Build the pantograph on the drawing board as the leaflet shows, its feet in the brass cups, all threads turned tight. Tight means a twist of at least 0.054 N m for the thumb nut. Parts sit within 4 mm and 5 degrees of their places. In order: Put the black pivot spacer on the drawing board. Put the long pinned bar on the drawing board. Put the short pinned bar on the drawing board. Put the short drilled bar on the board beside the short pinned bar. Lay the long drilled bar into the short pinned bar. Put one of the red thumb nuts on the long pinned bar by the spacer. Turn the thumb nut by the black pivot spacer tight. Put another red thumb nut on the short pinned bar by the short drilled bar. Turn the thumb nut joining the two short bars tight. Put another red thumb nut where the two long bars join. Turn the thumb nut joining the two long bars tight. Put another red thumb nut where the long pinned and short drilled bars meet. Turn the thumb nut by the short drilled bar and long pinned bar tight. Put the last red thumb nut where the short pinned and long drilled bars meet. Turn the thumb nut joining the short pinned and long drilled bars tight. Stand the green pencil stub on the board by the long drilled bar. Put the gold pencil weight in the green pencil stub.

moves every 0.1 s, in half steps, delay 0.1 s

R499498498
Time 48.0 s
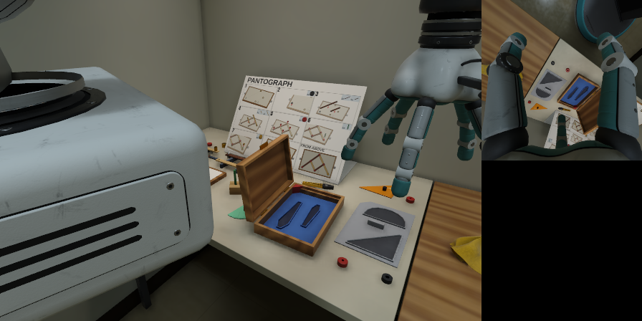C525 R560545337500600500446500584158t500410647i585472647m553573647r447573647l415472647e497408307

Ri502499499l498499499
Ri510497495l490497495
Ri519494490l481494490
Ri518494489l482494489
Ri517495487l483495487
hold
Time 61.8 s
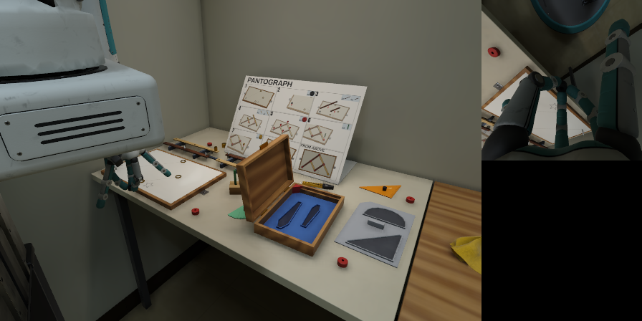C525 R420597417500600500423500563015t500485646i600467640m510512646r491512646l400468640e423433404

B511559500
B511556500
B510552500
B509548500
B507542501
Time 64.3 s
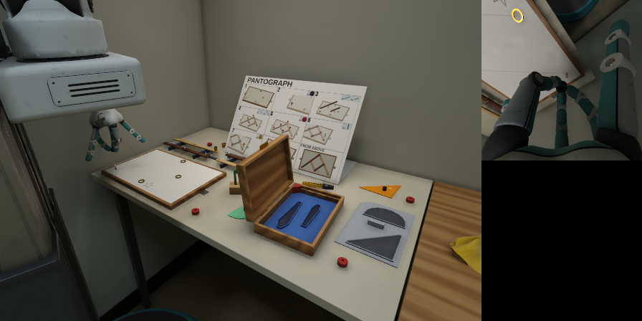C525 R382596479501600499422501563015t500485646i600467640m509513646r490513646l400468640e394437449

R494522505
R502512499
R502506499
hold
R500502497
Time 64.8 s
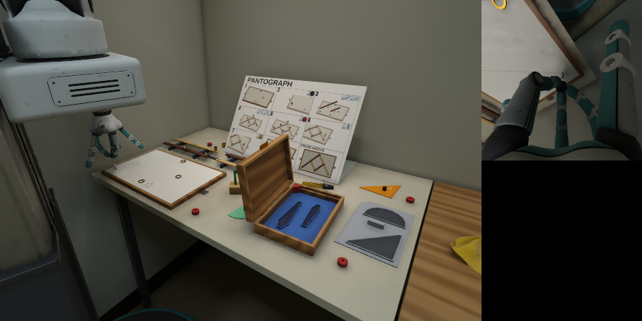C525 R379602481500600500422500563015t500485646i600467640m509513646r490513646l400468640e391443452

Rm497495498r505496498
hold
hold
hold
hold
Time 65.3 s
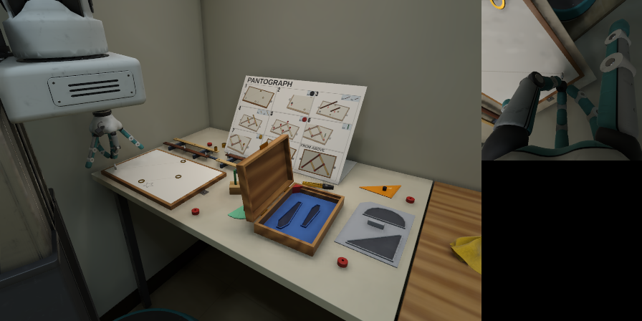C525 R379603481500600500422500563015t500485646i600467640m510513647r491513646l400468640e391443452

hold
R502498499
R503498500
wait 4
Rr504495496
hold
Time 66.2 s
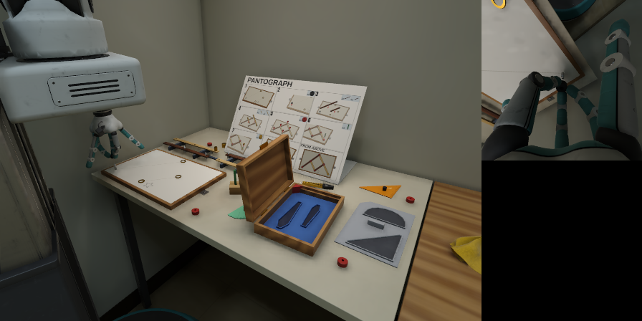C525 R379603481500600500422500563015t500485646i600467640m510513647r491513646l400468640e391443453

hold
R499502498
R497504500m495496496r503495497
R497508500
R499514498
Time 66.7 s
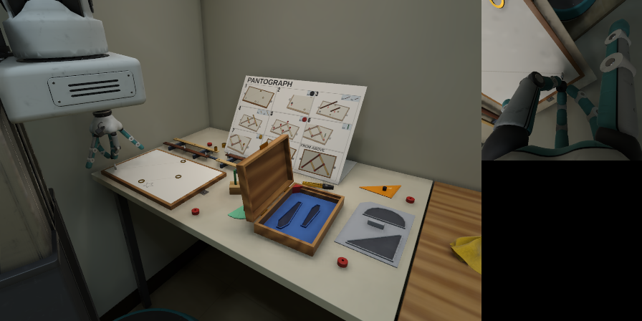C525 R379603481500600500422500563015t500485646i600467640m509512646r491513646l400468640e391444453

R500520497
R500522497m497496498
R502522499
R502524499
R502524499
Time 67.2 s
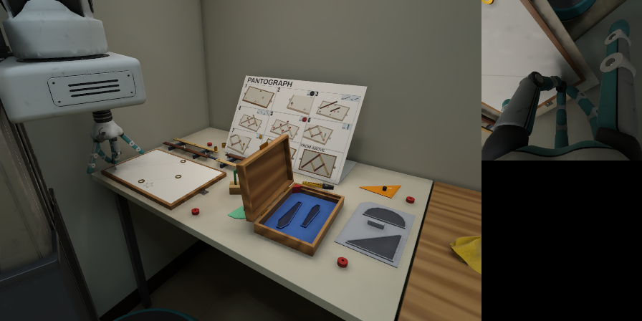C525 R379609482500600500422500563015t500485646i600467640m509513646r490512646l400468640e390448455

R502520499r505496497
R500516497
R500512497
R500508497
R502504499
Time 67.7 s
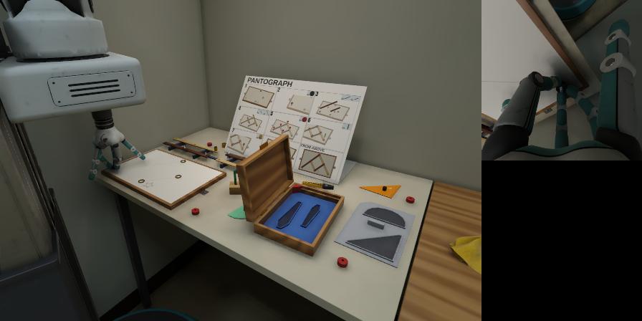C525 R379614482500600500422500563015t500485646i600467640m509513646r491513646l400468640e389453457

hold
hold
hold
Rt500503499m498498499r502498499
Rt500501500m500499500r500499500
Rt500499500m500501500r500501500
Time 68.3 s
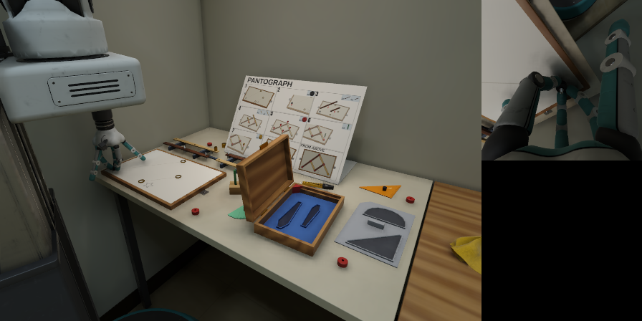C525 R379615482500600500422500563016t500485646i600467640m509513646r490513646l400468640e389454457

R500500497500502500500m500501500r500501500
Rt500499499m501501499r500501499
Rt500499499m501501499r499501499
R502498499t500495500i501500499m503504500r497504500l499500499
Rt500495501i506498495r497505501l494498495
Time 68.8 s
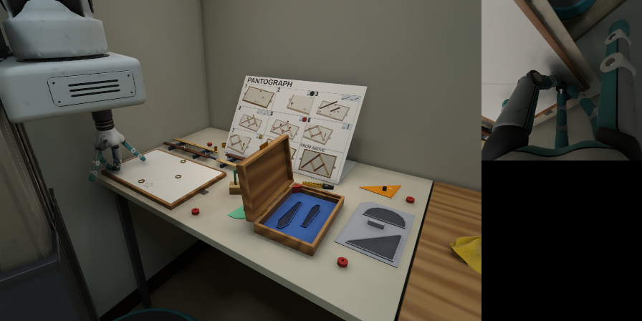C525 R379615481500600500423501564019t500483645i600467640m510514646r489515646l400467640e389454457

Rt500496501i505498496r498503501l495498496
Ri512496490l488496490
R500496497t500499500m501501500
R500484497t500499500i508498494l492498494
R502468499501500502500
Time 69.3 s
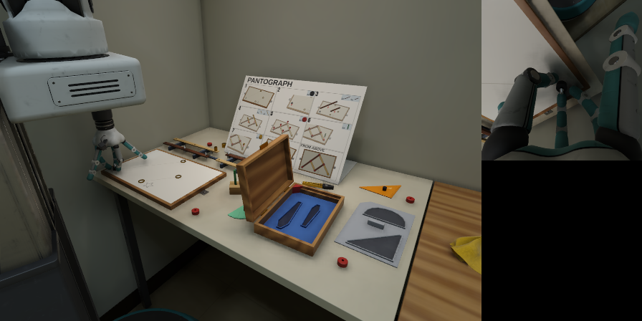C525 R379615481500600500423501564029t500478646i607465635m513518646r487518647l393465635e389454457

R506456501i504499497l496499497
R512452506500506500500i504499496l496499496
R529468516500518500500
R550488527500532500500i503499497l497499497
R578498542500550500500
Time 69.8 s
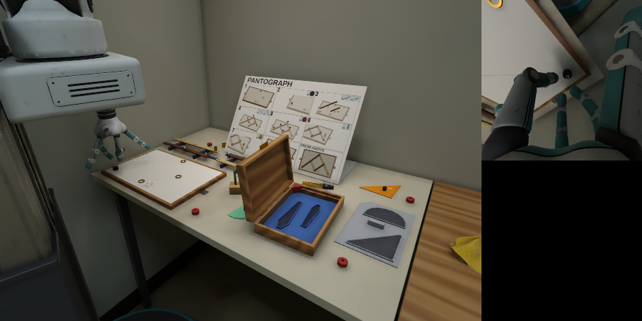C525 R383605484500600500429500571029t500477646i610465632m513518646r487518647l390465632e393445455

R598498555500564500500
R607498560500574500500
R611500562500578500500
R611500562499578498500
R610498561499576498500
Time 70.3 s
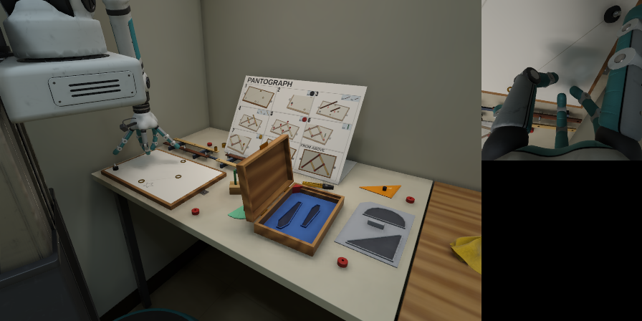C525 R410606500499600500485500599029t500477646i612464630m513518646r487518647l388464630e412448460

R608498562502576499500
R607500560502574499500
R596500553500564500500
R578502542499552498500
R553512528500536497500
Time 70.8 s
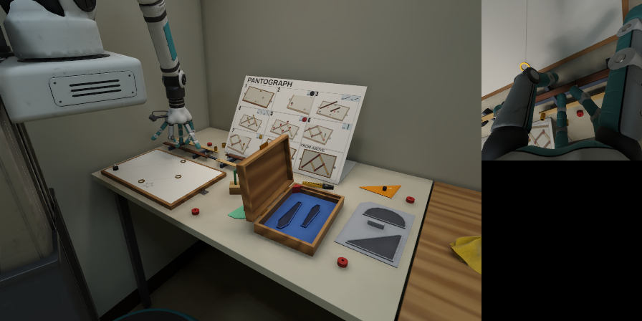C525 R438606516499600499549501587029t500477646i612464630m513518646r487518647l388464630e430455463

R529524516502520499500
R512528506502508499500
R503522500
R500510497
hold
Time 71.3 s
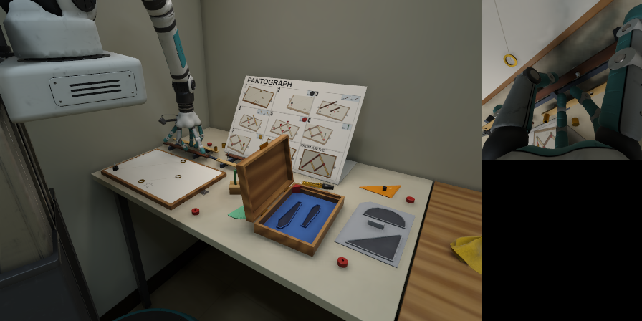C525 R443612519500600499561501580029t500477646i612464630m513518646r487518647l388464630e435463465

hold
R498498497
hold
hold
hold
R498498497
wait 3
R500504497
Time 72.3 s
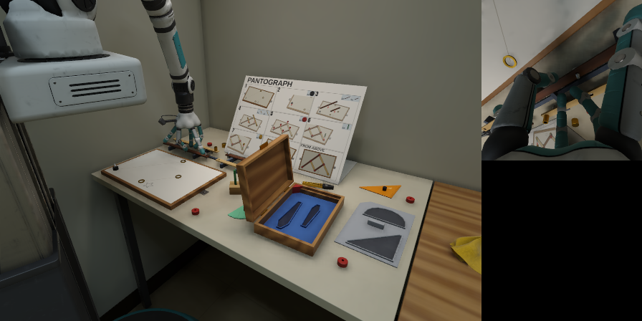C525 R443612519500600500560500580029t500477646i612464630m513518646r487518647l388464630e435463465

R500510497
R500514497
R500514497t500501500i501499499m499499500r501499500l499499499
R500510497t500505500m497497500r503496500
R500504497t500508500m495494500r505493500
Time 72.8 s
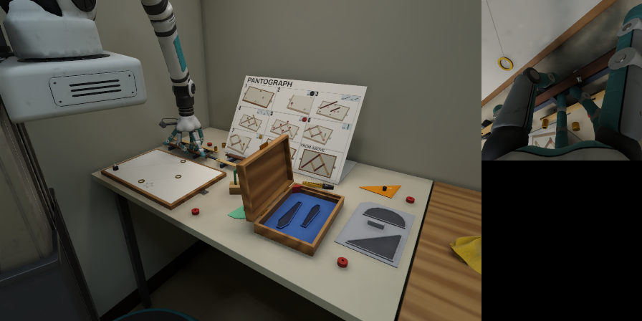C525 R443616519500600500560500580028t500478646i612464630m513518646r487518647l388464630e435466466

R500500497t500510500m494492500r506491500
Rt500505500m497496500r503495500
Rt500506496m498496497r504494496
Rt500519486i497501502m491486489r510485487l503501502
Rt500529477i494502505m486478482r515477480l506502505
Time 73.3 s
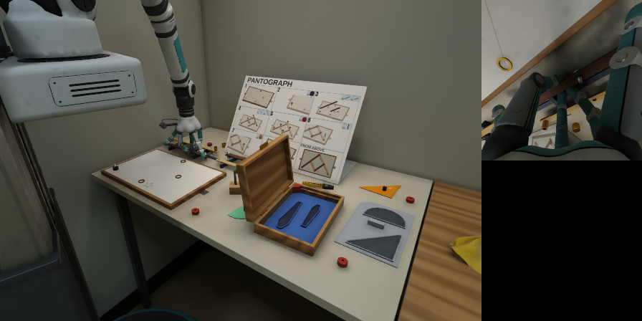C525 R443616519500600500560500580016t500484647i612463630m509514647r491513647l388463630e435467466

Rt500532475i494502505m485477481r515475479l506502505
Rt500531475i494502505m487477481r513475480l506502505
Ri494502505r512475481l506502505
Ri494502504m488476482l506502504
Ri494502504m489476482r511474480l506502504
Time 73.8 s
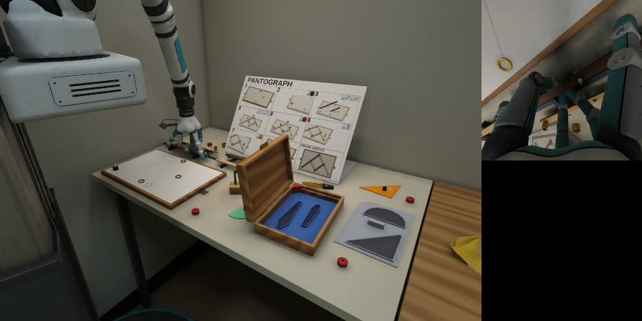C525 R443616519500600500560500580012t500486645i603466637m506513645r494513645l397466637e435467466

R499496498t500530476i494502504l506502504
R500484497i494502504l507502504
R500468493i493502504l507502504
R499448476500490500500
R495436454500476500500m490476482r510474481l504502502
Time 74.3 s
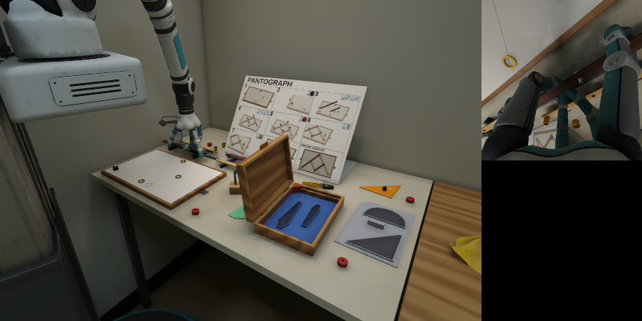C525 R443612518500600500560500580012t500486645i594469643m506512645r494512645l407469643e435464465

R489450428500462500500i497501501m490475482r510473481
R477472412500450500500
R460488415500442500500i498501501m491475482r509473480l502501501
R442496428500440500500
R422498446500442500500
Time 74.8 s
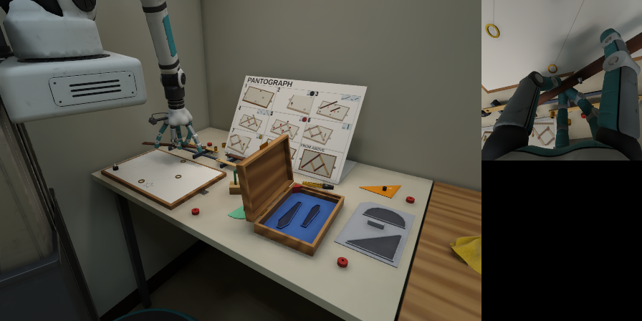C525 R437603499500600500521500598012t500485645i590471645m506512645r494512645l410471645e433447459

R413498463500444500500
R422500478498454501500m492475482r508472481
R440504490498468501500
R465510496500482500500
R486514498
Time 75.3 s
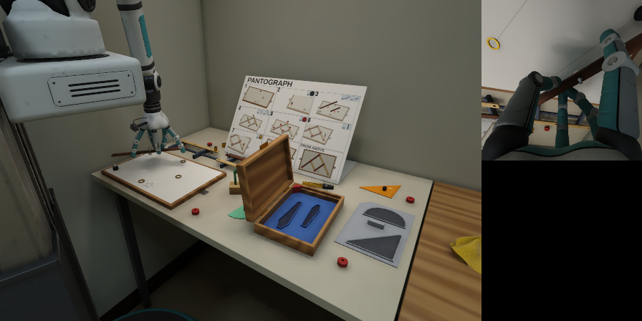C525 R418604492500600500480500598012t500485645i589471645m506512645r494512645l411471645e420445459

R498512497
R500506497m493475483r507472481
R500502497
R499502498
hold
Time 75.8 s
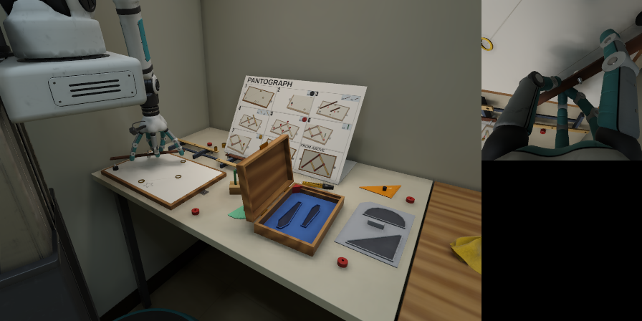C525 R417607492500600500479500598012t500485645i589471645m506512645r494512645l411471645e418447460

Rm494474483r506472481
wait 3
Rm495475483r505472481
hold
hold
R502500493500498500500t500532475m496475484r504472482
R504502489500496500500
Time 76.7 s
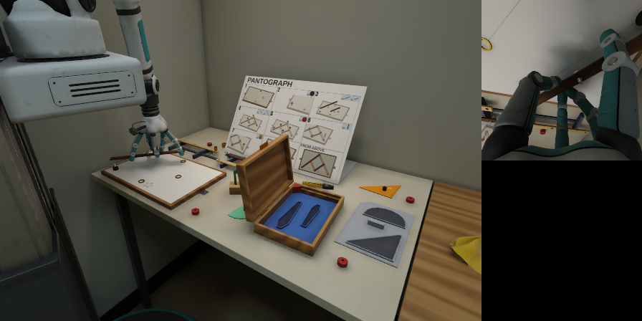C525 R417607492500600500479500598012t500485645i589471645m506512644r493512645l411471645e418447460

R504506489500496500500
R502510493m497475484
R500514497
R499516498
R499516498
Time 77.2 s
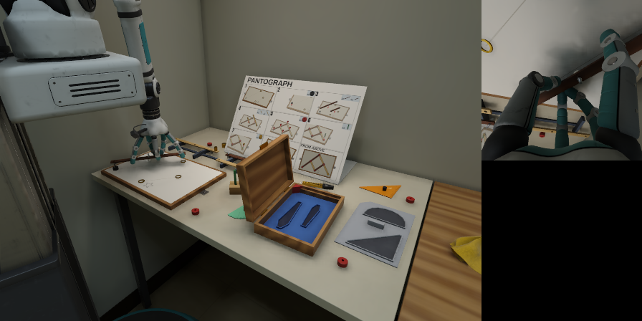C525 R418610491500600500476500597012t500485645i589471645m507512645r493511645l411471645e419449461

R500516497m498475485r503472483
R500514497
R500510497
R500506497
hold
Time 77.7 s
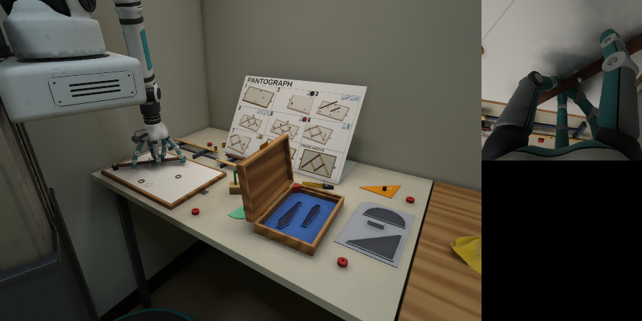C525 R418614491500600500476500597012t500485646i589471645m507512645r493511645l411471645e419453463

R499500498m499474485r502472482
hold
hold
hold
Rt500521486m497485492r504483490
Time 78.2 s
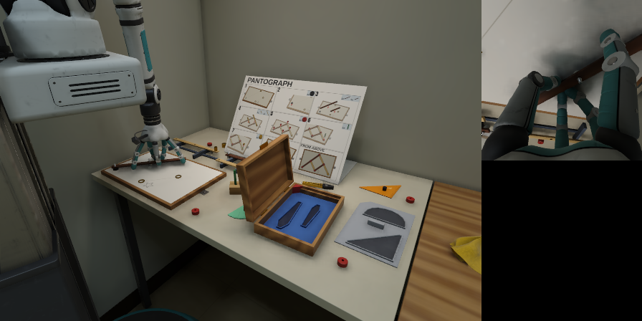C525 R418615491500600500476500597012t500484646i589471645m507512645r493511645l411471645e419454463

Rt500504498m500497499r500497499
Rt500499500m501500500r499500500
Rm501500500r499500500
Rt500500499m501500499r499500499
Rt500500499m501500499r499500499
Rt500497500m503503500r497503500
Rt500497499m503503500r497503500
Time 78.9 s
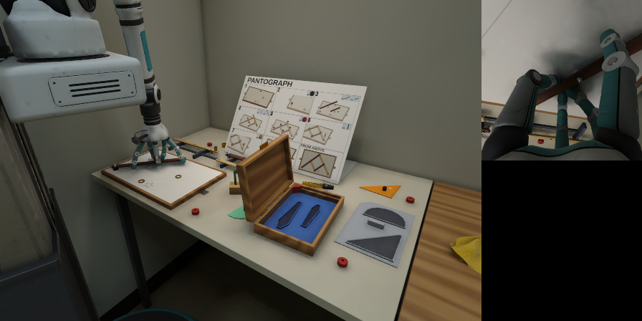C525 R418615491500600500476500597018t500481646i589471645m508514645r492514645l411471645e419454463

R500498497m503503500r497503500
Rt500499500i509497495m502502500r497503500l491497495
Rt500499501i515495491m502502501r498502501l487495492
Ri515495491r498502501l485495490
Rt500499501i513496491m502501502l487496491
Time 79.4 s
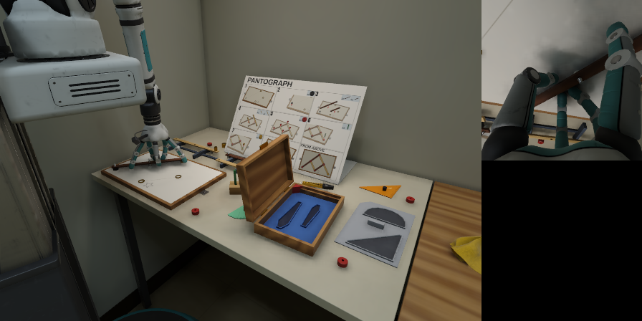C525 R418615491500600500476500597027t500478646i600467639m512517645r488518646l402468640e419454463

R502498499i509497492l491497493
Rl493498495
Ri504499496l495498496
Ri504499496
Ri504499496
R500490497
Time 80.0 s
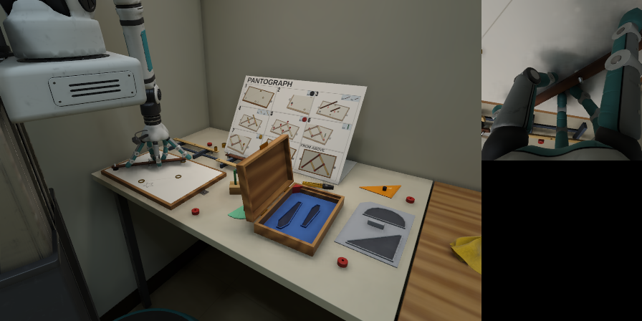C525 R418615491500600500476500597029t500477647i609465633m513518647r487518646l387463629e419454463

R500478497
R512460499500504500500
R527442500500508500500
R551442502500514500500
R577462503500524500500i504499496
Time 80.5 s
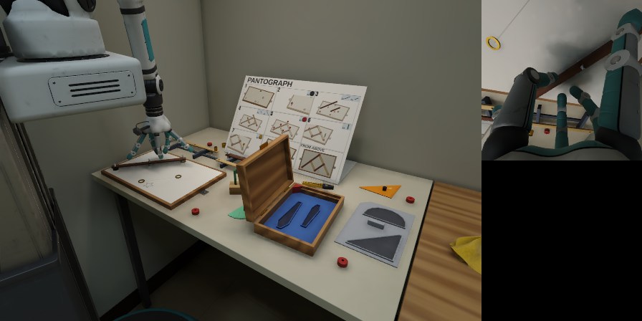C525 R422605491500600500480500598029t500477647i608465633m513518647r487519646l387463629e421447460

R601482505500532500500
R615494507500536500500
R620498508500540500500
R622498507500542500500i504498496
R622498507500542500500
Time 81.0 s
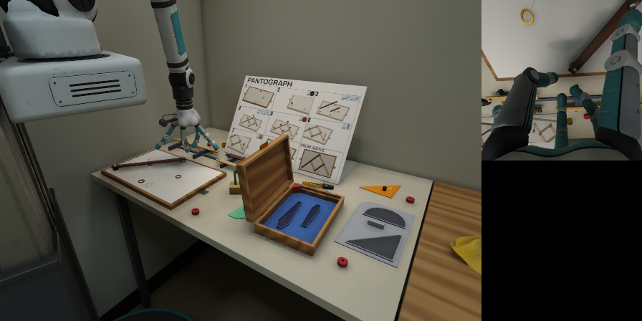C525 R451602494499600500513500599029t500477647i608465634m513518647r487518646l387463629e439444457

R619498506499542498500
R619498506500540497500
R619498506500540497500i504499496
R611504505500536500500
R594512505500528500500
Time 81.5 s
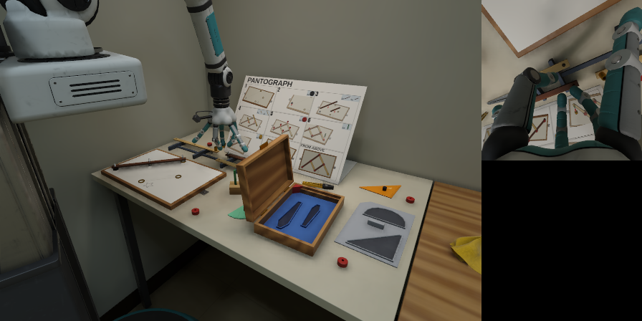C525 R483602496499600500549500587029t500477647i609464633m513518647r487518646l387463629e458450452

R570526503500520497500
R543538501500514497500
R520540500
R506530498
R500516497
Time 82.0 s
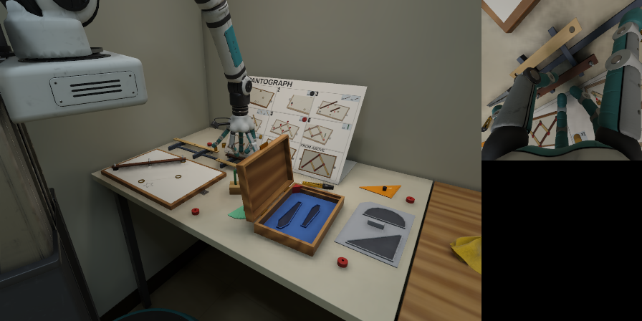C525 R497611497499600500560501580029t500477647i609465633m513518647r487519646l387463629e467461451

hold
hold
hold
R499506498
R499512498
R499516498
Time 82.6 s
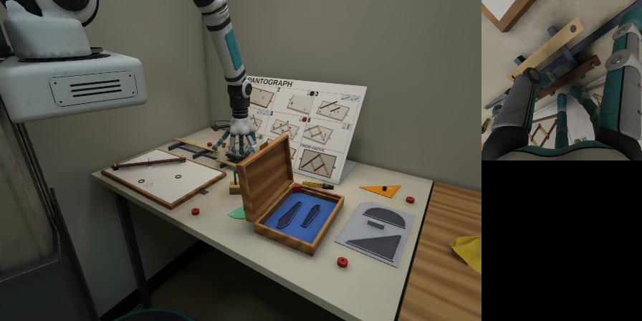C525 R497613497500600500560500580029t500477647i609465633m513518647r487519646l387463629e468463452

R499514498t500502500m499498500r500499501
R500510497t500505500m497495500r502496501
R500506497t500509500m495493500r504494500
Rt500510500m496495500r506492500
Rt500503500r504495500
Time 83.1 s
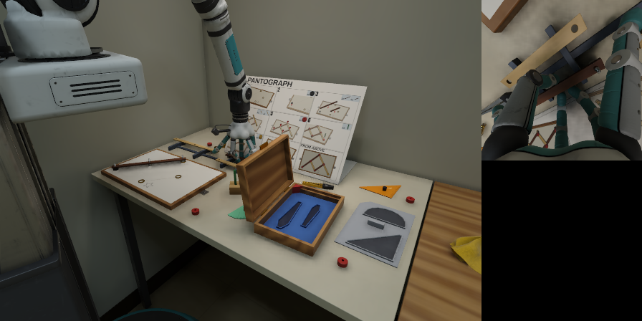C525 R497616497500600500560500580021t500482647i609465633m511515647r488516647l387463629e468466453

Rt500507495i503499497m496493495r504494496
Rt500520486i501500499m489483488r510485488l503501502
Rt500530477i498501502m484477481r515478481l506502505
Rt500533474i495502504m484475479r514476480l506502505
Ri495502504l506502505
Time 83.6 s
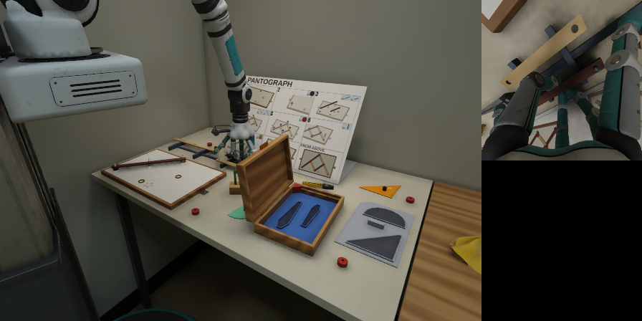C525 R497617497500600500560500580013t500485646i607465634m507513646r494513646l391464632e468467453

Ri495501503m487474480l506502505
Ri495501504r512475481l506502504
Ri494502504l506502504
R499494498i494502504m488473480r511475481l506502504
R498484497i497501502l507502504
